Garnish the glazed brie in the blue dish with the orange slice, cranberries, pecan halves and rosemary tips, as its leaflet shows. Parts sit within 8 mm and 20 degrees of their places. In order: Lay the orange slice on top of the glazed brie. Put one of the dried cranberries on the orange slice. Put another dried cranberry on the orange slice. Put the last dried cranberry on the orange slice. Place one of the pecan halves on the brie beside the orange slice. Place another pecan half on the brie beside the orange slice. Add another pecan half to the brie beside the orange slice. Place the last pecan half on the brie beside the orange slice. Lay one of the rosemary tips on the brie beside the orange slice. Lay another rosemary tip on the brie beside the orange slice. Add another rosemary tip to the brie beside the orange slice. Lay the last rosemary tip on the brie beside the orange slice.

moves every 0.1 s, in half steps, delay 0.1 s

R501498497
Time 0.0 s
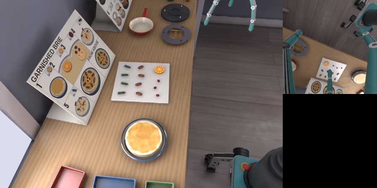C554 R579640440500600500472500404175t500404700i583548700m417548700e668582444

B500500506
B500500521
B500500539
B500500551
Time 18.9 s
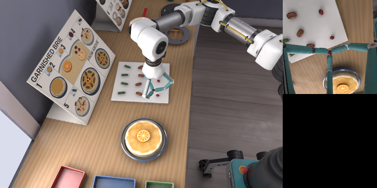C554 R502695386500600500551500414010t500489666i510506667m490506667e561639450

R478496336500510500500
R478498338498510501500
R479500344498510501500
R481500357498508501500
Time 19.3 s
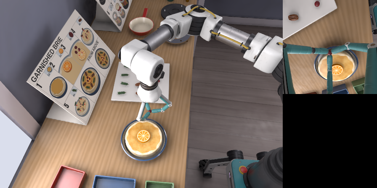C554 R498695359500600500545500411010t500489666i510506667m490506667e544637433

R486498388501506502500
R491498421501504502500
R495496455
R499498480498502501500
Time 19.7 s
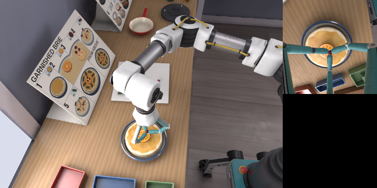C554 R495695339500600501542501409010t500489666i510506667m490506667e534636417

R501498493
hold
hold
R501510497
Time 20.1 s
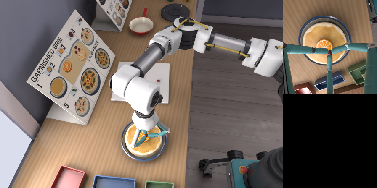C554 R494695336500600500541500409010t500489666i510506667m490506667e533636415

R501522497
R502530499
R504528498
R504520498
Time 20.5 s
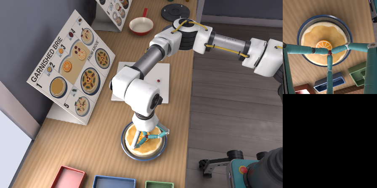C554 R494698336500600500541500409010t500489666i510506667m490506667e533638415

R501512497i498498499m503499499
R501506497t500501500i499499500m501500500
Rt500499500i500501500m499500500
Rt500498500i501501500m499500500
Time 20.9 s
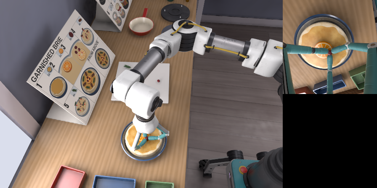C554 R494701336500600500541500409010t500489666i510505667m490506667e533639415

Rt500498500i502501500m498501500
Rt500497500i502501500m498501500
hold
Rt500498500
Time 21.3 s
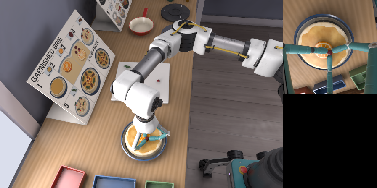C554 R494701336500600500541500409016t500486666i512507667m487507667e533640415

R502496499
R502488499
R502478499
R503468505500498500500i501501500m499501500
R505466518500496500500t500497501i503502500m497502500e509480518
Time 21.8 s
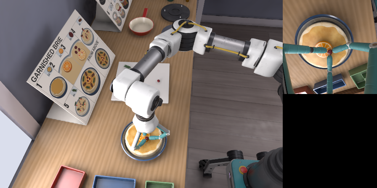C554 R494699336500600500541500409017t500485666i513507667m487507667e533639415

R511472548500492500500i503502500
R518482580500488500500
R524492613500482500500
R529494636500478500500
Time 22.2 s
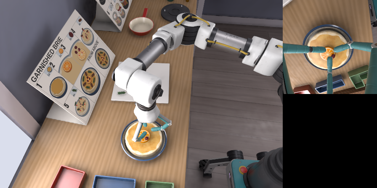C554 R496695345500600500546500411024t500482667i516509668m484509667e536636421

R530496648500476500500
R532498652502476499500
R532498652502476499500
R532500652502476499500
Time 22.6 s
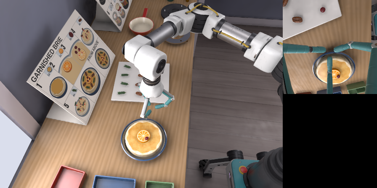C554 R501695370500600500557500418024t500482667i516509668m484509667e549638440

R531506655502476499500e611506590
R530514653502476499500
R531526646502478499500
R529534631502480499500
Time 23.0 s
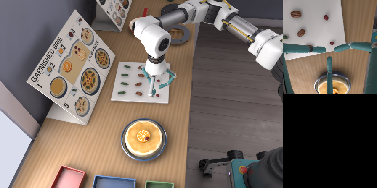C554 R505697396500600500568500427024t500482667i516509668m484509667e567639455

R521536604500484500500
R516530571501488502500
R508516538
R505508515
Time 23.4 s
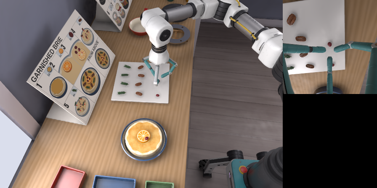C554 R509703413500600499574500433024t500482667i516509668m484509667e581642463

R502500504
hold
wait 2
R501510497
R501522497
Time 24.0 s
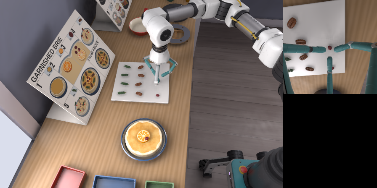C554 R509703414499600500575500434024t500482667i516509668m484509667e583642463

R504534498
R504536498
R504532498
R501522497
